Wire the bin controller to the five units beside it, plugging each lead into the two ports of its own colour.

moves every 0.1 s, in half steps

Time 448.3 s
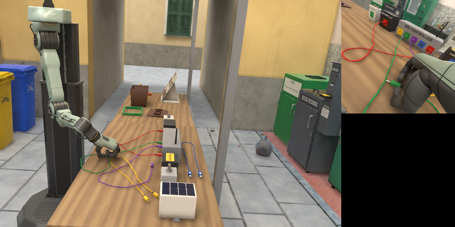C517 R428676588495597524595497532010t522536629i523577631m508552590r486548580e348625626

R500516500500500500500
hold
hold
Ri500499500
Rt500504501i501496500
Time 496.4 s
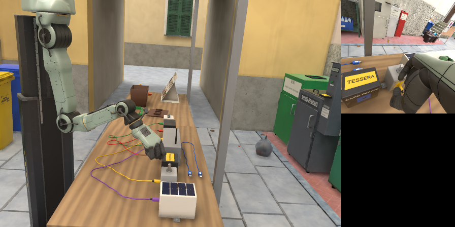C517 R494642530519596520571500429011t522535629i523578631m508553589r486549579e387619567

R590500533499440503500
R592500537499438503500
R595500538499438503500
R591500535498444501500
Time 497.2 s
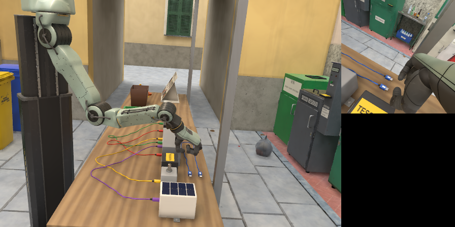C517 R532643546494597522599504510011t522535629i523578631m508553589r486549579e426601554

R552528522497472499500
R542540519499474498500
R521562509499480498500
R506578503499486498500
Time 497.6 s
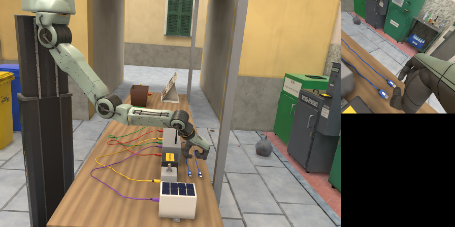C517 R541650549491598519596504528011t522535629i523578631m508553589r486549579e437592552

R501572502500492500500
R500558500
R500534500
R498512501
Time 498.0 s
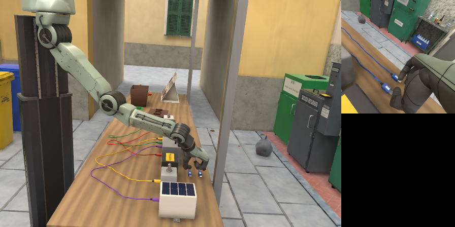C517 R541665549489598519594504533011t522535629i523578631m508553589r486549579e441588551

hold
hold
R495514516499500498500
R487530532
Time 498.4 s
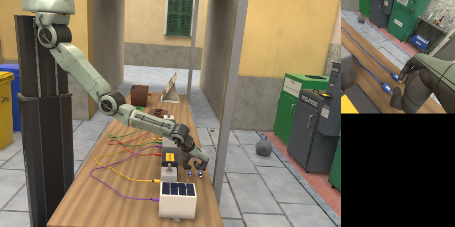C517 R540666551490598518594503533011t522535629i523578631m508553589r486549579e440589552

R484542534
R488542524499502498500
R493538513
R496528502
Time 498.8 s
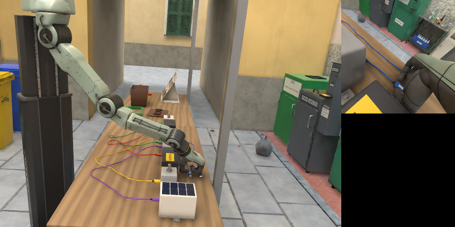C517 R538675556491598518595503532011t522535629i524577630m508553589r486549579e438592555

R499518498
hold
Ri500501500
hold
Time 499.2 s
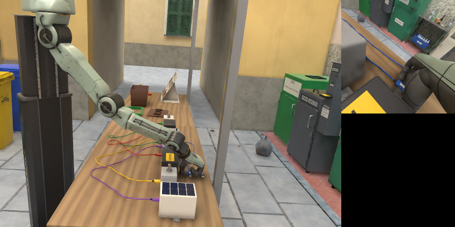C517 R538677556491598518595503532011t522535629i523577630m508553589r486549579e438591554

hold
Rt500502500i500499500
Rt500505500i500496500
hold
Ri500496500
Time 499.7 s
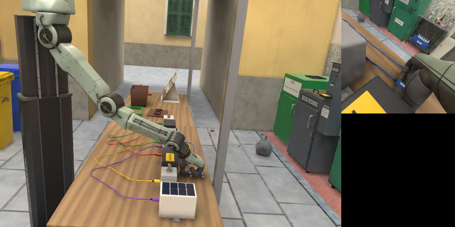C517 R538677556491598518595503532006t522539629i524575630m508553589r486549579e438591554

Rt500497500i500501500
Rt500499499i500499499m500500499r500500499
Rt501501499i501497499m500499496r500500496
hold
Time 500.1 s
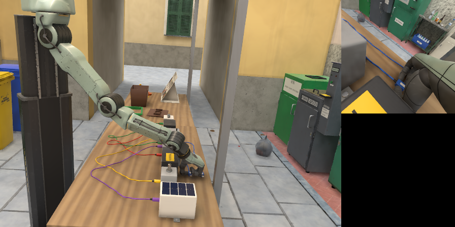C517 R538677556491598518595503532006t522538628i524574630m508552588r486549578e438591554

Rt500502499i500497499m500500496r500500496
Rt500503499m500500496r500500497
Ri500497499m500500496r500500497
Rm500500496r500501497
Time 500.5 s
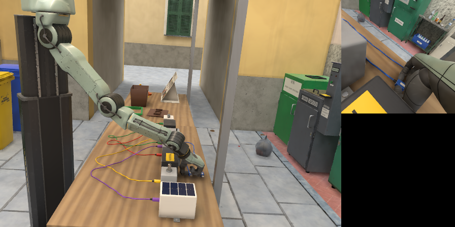C517 R538677556491598518595503532004t522539628i524572630m508552582r486549573e438591554

R500494500t501505499i501496499
R500472500t502512495i502489495m500501499r500501499
R501448502t502519490i503483490m500501499r500501499
R503422505t503521489i504481489m500501498r500501498
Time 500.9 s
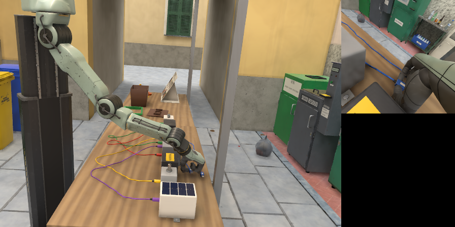C517 R538673556491598518595503532003t522540628i524571630m508553580r486550571e436594555

R504406507t503522489i504480488m500501497r500501497
R501398506501496502500i504479488
R489404506501492502500m500500498
R458428507500486500500r500501499
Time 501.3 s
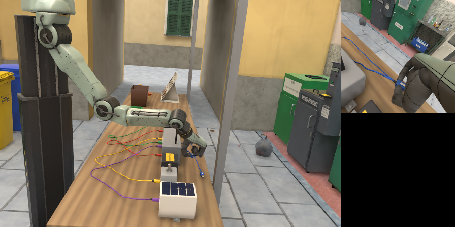C517 R537650558491598517594503534003t521540628i524571631m508554577r486551568e433596556

R427456507500482500500
R406484507503480501500
R399502506503476501500
R399512506503474501500
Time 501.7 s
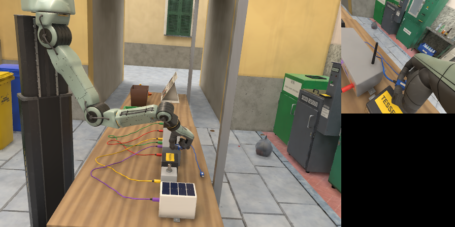C517 R518644559490598516588501548003t521540628i524571631m508554576r486552567e420606558

R400514504504472503500
R400520504504472503500
R402524503503472501500
R402534500503470501500
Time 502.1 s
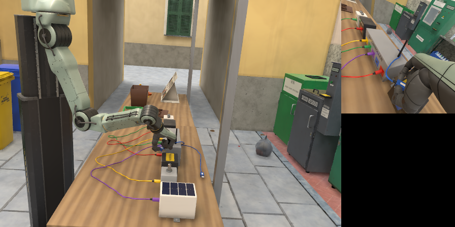C517 R496648560487598515577500564003t521540628i524571631m508554576r486552567e406613559

R405542496503470501500
R409550494503470501500
R413552494503470501500
R412554493501472502500
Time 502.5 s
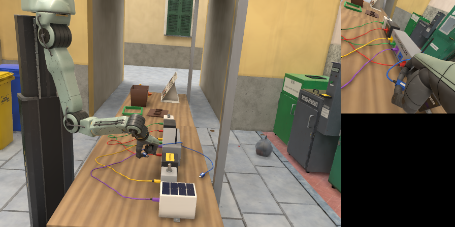C517 R478657559486598513563499578003t521540628i524571631m508554576r486552567e394617562

R417554492501474502500
R436554487503476501500
R465552480503478501500
R517538477501480502500
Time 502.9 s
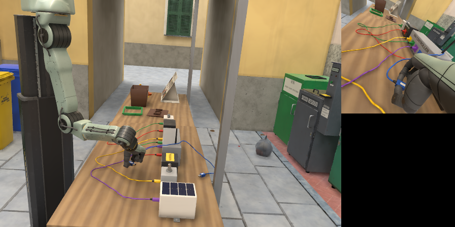C517 R462670556483598512545497589003t521540628i524571631m508554576r486552567e389619563

R562522476499484503500
R571516480500490500500
R556516486500494500500t505522488
R531516490
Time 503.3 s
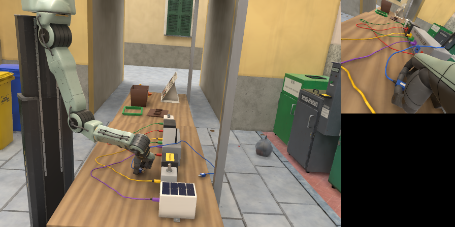C517 R474674552481598511537497593003t521540628i524571631m508554576r486552567e404613556

R515514494499498498500
R506510499
hold
hold
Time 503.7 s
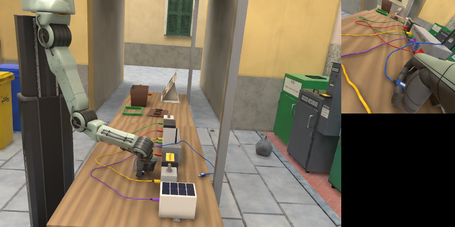C517 R477677551481598510535497593003t521540628i524571631m508554576r486552567e406612554

hold
Rt503511495i502489494
Rt500499500i500499500
Ri500501500
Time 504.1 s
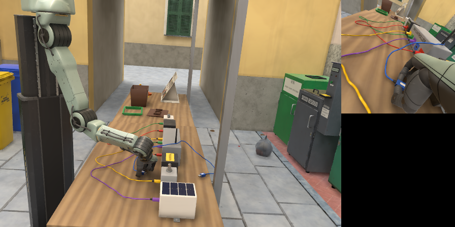C517 R477677551482598510535497593003t521540628i524571631m508554576r486552567e406612555

Rt500499500
Ri500501500
Rt500499500i500501500
Rt500495500i499505500m500500501r500500501
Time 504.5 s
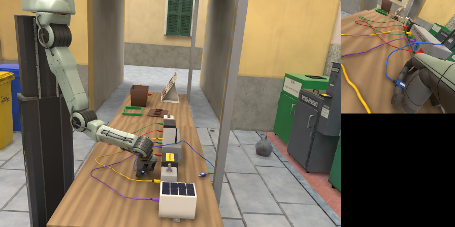C517 R477677551482598510535497593006t521538629i524573631m508554576r486552567e406612555

Rt501490500i499510499m500499506r500498505
Rt501490500i499511499m500500507r500499506
Rt501494500i499506499m500500507r500499506
Rt500498500i499502500m500500507r500499506
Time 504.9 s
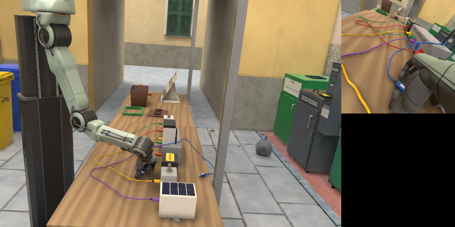C517 R477677551481598510535497593022t522528628i523584630m508553583r486551573e406612555

Rm500499506r500498505
Rr500498504
hold
hold
hold
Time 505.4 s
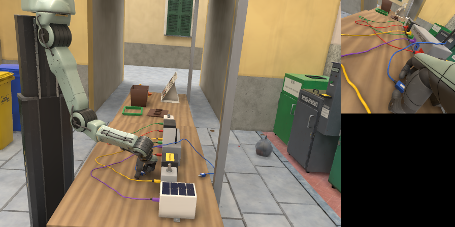C517 R477677551481598510535497593021t522528629i522585630m508552589r486548579e406612555

R500494500
R502482499
R505468497
R510456497
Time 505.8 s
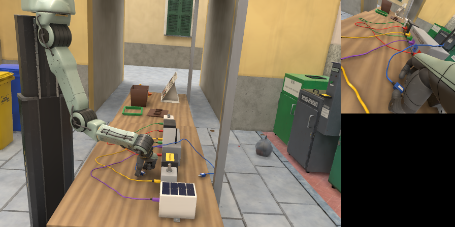C517 R477673550482598510536497593021t522528629i522585630m508552589r486548579e406612555

R510452497
R508458498
R506472499
hold
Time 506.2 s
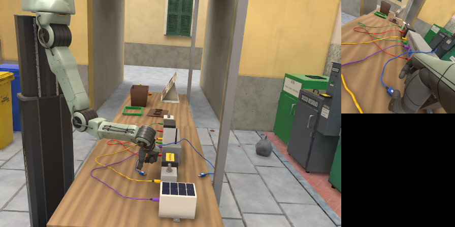C517 R479664550482598510536497593021t522528629i522585630m508552589r486548579e408611554

R500498500
hold
hold
R486488503499502503500t500503500i500497500
R475480504497506506500t500505500i500495500
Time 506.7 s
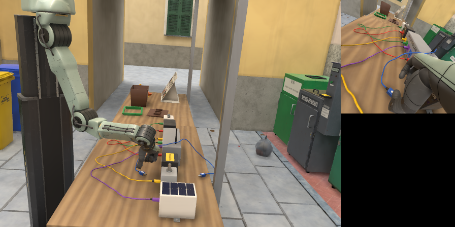C517 R478663550481598510536497593020t522528629i523584630m508552589r486548579e407612554

R480486501492516515500
R491494500488526524500i500496500
R498500501485536531500i500497500
R500500500482544534500t500501500
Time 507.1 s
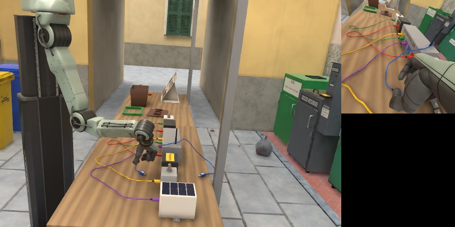C517 R475661550466594507552513584013t522533629i523578630m508552589r486548579e406613556

R497500499479546534500i500499500
R497500499478548532500t501503499i501495499m500500499r500500499
R497500499479550529500t500501500i500499500m500500501r500500501
R497498499477552526500t500502500i500499500m499500500r500500501
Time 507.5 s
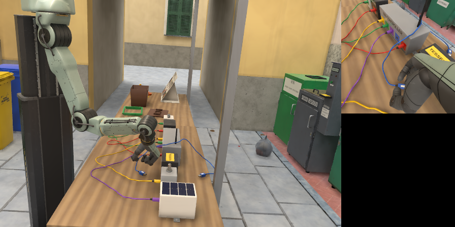C517 R474660550448585509571537560010t522535628i524575630m508552589r486548579e406613558

R496500500478552523500t500500501i500502501m500500501
R496500500476554519500i500502500
R496500500477554517500
R496498500478554514500
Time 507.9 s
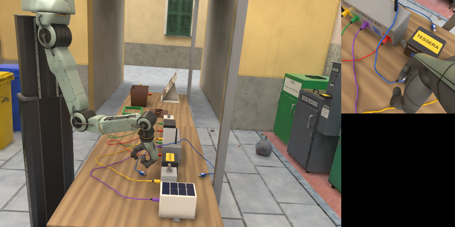C517 R472660551440577520580559514010t522535629i524577630m508552590r486548580e404614561

R496500500477556512500
R496500502476556510500
R496500502476556506500
R496500500477556503500
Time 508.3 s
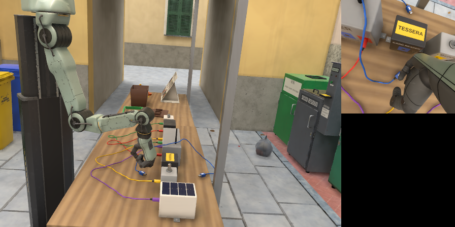C517 R472660551445578532571563469011t522535629i524578630m508552590r486548580e400616564

R496500500476556502500
R495500503476558502500
R496500505477558499500
R496500505477556494500
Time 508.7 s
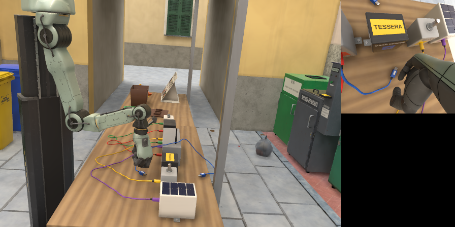C517 R471660552461584538549554431011t522535629i524578630m508552590r486548580e395618568

R496500502476556493500
R495502503476556490500
R496502505476554488500
R496502505475554486500
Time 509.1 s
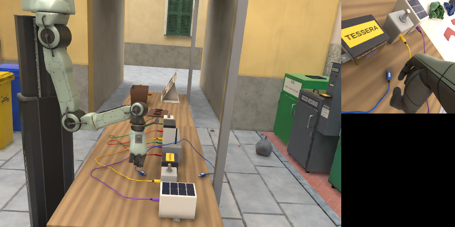C517 R471661552484593533517536408011t522535629i524578630m508552590r486548580e389619572

R498500505474554485500
R497502506473552483500
R497504506473550478500
R497504504472548477500
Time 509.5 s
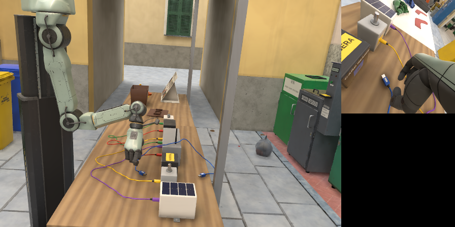C517 R472661553509599514481516403011t522535629i524578630m508552590r486548580e385620575

R497504504471546475500
R498506505470542473500
R498506505472536477500
R499506503477528478500
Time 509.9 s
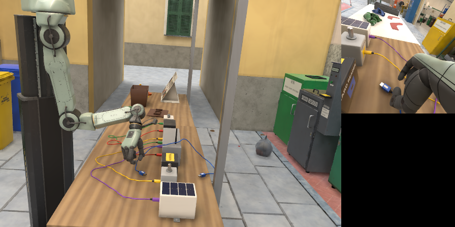C517 R472662552528595486452501412011t522535629i524578630m508552590r486548580e383620577

R499516503485518485500
R498524501494508494500
R498516501499502498500
hold
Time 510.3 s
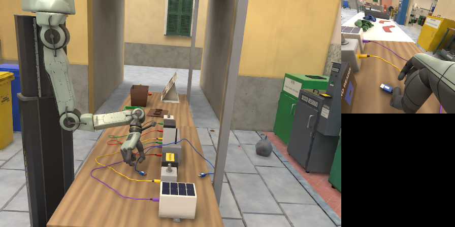C517 R472666552533591476445498417011t522535629i524578630m508552590r486548580e382620577

R500500500500500500500
hold
R502502499500502500500
R509512495500508500500
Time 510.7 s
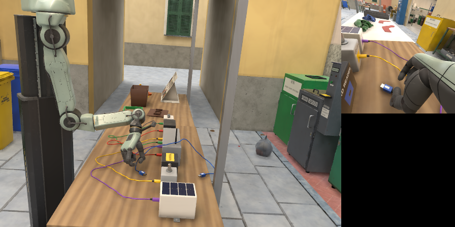C517 R472666552533591476444498417011t522535629i524578630m508552590r486548580e383620577

R518524491500516500500
R521536489500520500500
R519542490500518500500
R511538494500510500500
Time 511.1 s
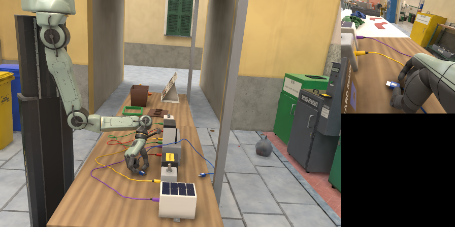C517 R476673550529591472434498425011t522535629i524578630m508552590r486548580e392619578

R502530499
R498516501
hold
hold
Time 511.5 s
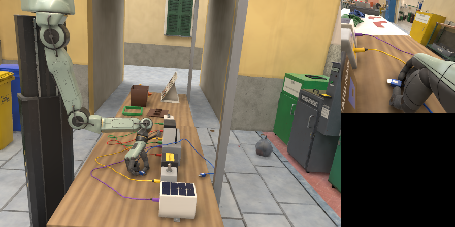C517 R476677550529591471433498426010t523536628i524578630m508552590r486548580e393618578

hold
Rt499503500i500497500
Rt499505500i500495500
hold
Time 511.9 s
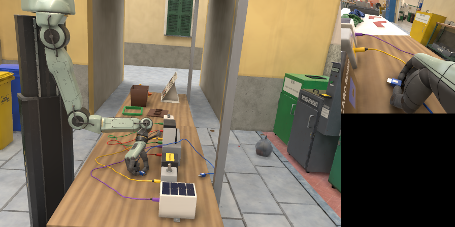C517 R476677550530591471433498426005t523539628i524574630m508552590r486548580e393618578

Ri500495500
R499502498t499497501i500499500
Rt500499500i501498499m500500498r500501498
Rt500500499m500499496r500500496
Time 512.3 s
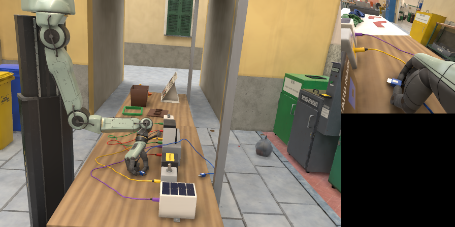C517 R476677550529591471433498426004t523539628i524573631m508552589r486548580e393618578

Rt500503499i501496498
Rm500500496r500500496
Rt500502500i500497499m500500496r500500497
Rt500502500m500500496r500500497
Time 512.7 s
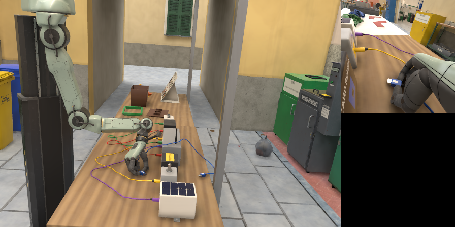C517 R476677550529591471433498426003t523539627i524572630m508552584r486548574e393618578

Rm500500496r500501497
Rr500501497
R502492499t500508497i501492497m500501498r500501498
R504474498t502516493i503485492r500501499
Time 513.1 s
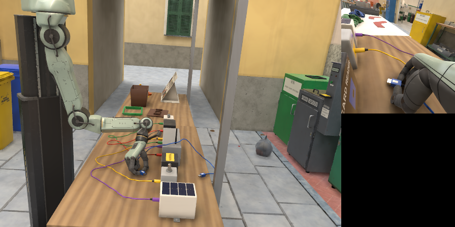C517 R476677550529591471433498426003t523539628i524571630m508552580r486549571e393618578

R506464499500494500500t502517492i503484491m500501498r500501498
R506470499500482500500t501512495i502488494m500501497r500501497
R506480499500468500500t501509496i502491495
R507486501500456500500m500501498r500501498
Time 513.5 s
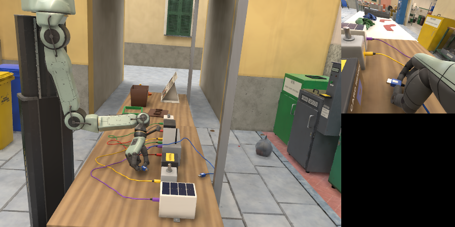C517 R478670550532592476444498417003t523540628i524571630m508553577r486551568e388619578

R509490500499450498500t501510496i502490495
R511492499499448498500
R513494500499452498500t501513494i502487493
R513494500499460498500t502515493i503485492
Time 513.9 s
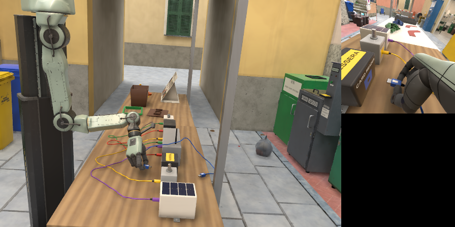C517 R481668550539592490479498402003t523540628i524571631m508554576r486551567e376621576

R517496502499472498500t502517491i503483490
R526496502499486498500t503519490i504481489
R526496502500494500500t501515493i498485491m500500499r500501500
R514498501t503511495i494489493m500501498r500501499
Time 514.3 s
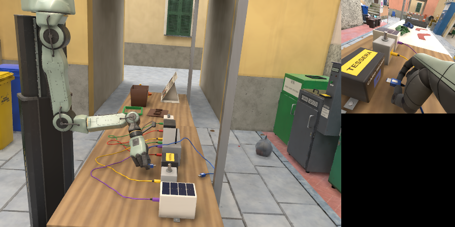C517 R486667551540591495493498400003t522540628i525571631m508554575r486552567e376621575

Rt503509496i500491495
Rm499500500
Rm500499501r500500501
hold
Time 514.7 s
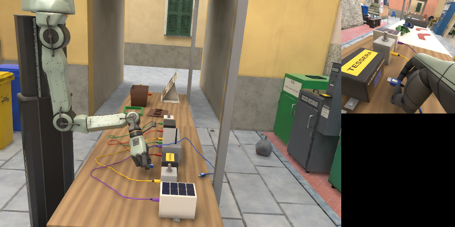C517 R486667551540591495493498400003t523540628i524571631m508554575r486552566e376621575

hold
hold
hold
hold
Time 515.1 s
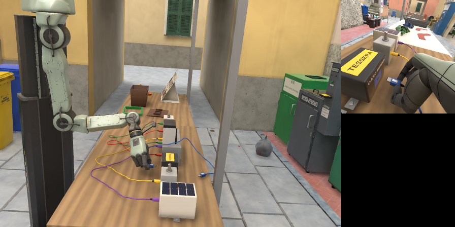C517 R486667551540591495493498400003t523540628i524571631m508554575r486552567e376621575

R511502499499494503500
R522502499497488506500
R527500499497490506500
R524498498497492504500
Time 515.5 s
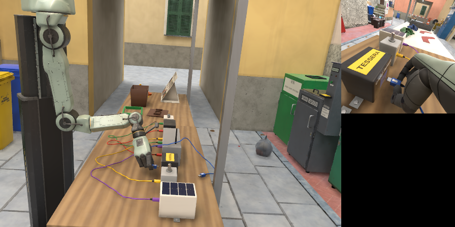C517 R491668551537593496500496400003t523540628i524571631m508554575r486552567e379621576

R515500499
R511500499
R509500500500500500500
R510500502t502511495i502490494r500499500
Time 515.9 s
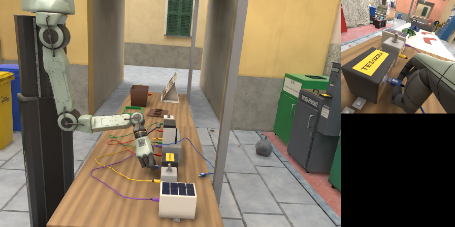C517 R492668550536593496501496400003t523540628i524571631m508554575r486552567e382620576

Rt503513494i503488493
Rt503515493i503485492
Rt503517491i503483490
Rt503519490i503482489
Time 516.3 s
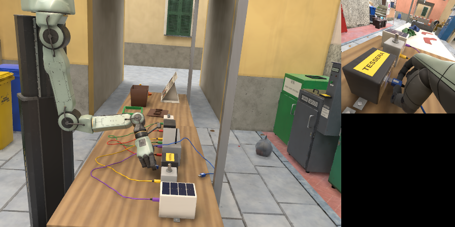C517 R493668551537593496501496400003t523540628i527571631m508554575r486552567e382620576

Rt503521488i503480487
Rt503519490i501481488
R500500500t503515493i503485492m500501499r500501499
Rt502511495i502489494r500501498
